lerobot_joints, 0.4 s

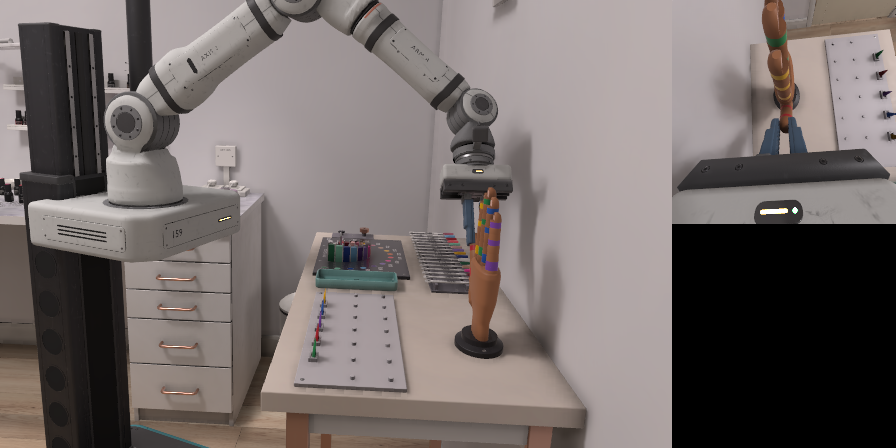R joints -12 48 81 -39 51 105, 722 27 142, 20 -46 -87, -93 -38 -2, 12. Torso joints 534. Base. Camera 872 -884 361, -39 89 -22, 91 41 3
{"j1.pos": -11.6, "j2.pos": 47.9, "j3.pos": 81.3, "j4.pos": -38.8, "j5.pos": 50.9, "j6.pos": 104.9, "grip.pos": 10, "t1.pos": 533.7, "forward.pos": 0.0, "left.pos": 0.0, "turn_left.pos": 0.0}

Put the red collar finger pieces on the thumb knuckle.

{"j1.pos": -11.8, "j2.pos": 47.2, "j3.pos": 81.9, "j4.pos": -38.6, "j5.pos": 51.4, "j6.pos": 104.8, "grip.pos": 20, "t1.pos": 532.8, "forward.pos": 0.1, "left.pos": 0.0, "turn_left.pos": 0.0}
